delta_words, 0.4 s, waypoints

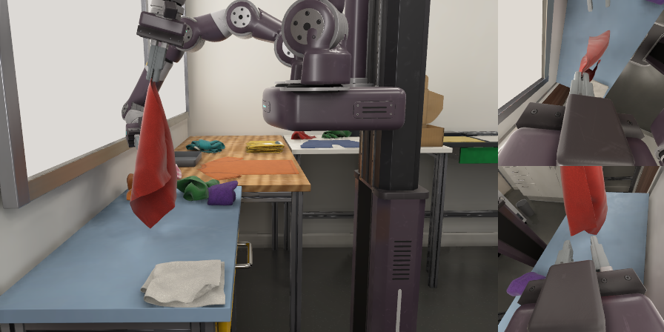R -247 171 1060, 40 41 -82, -90 1 -44, 36. L -206 -21 925, -25 97 -1, 96 25 10, 2. Base. Camera 1136, 0 19 98, 100 1 0

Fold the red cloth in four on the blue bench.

R right 4 up 4 away 10 tipaway 0 L left 4 away 2 tipnear 3 cw 13 open 1 B500500500
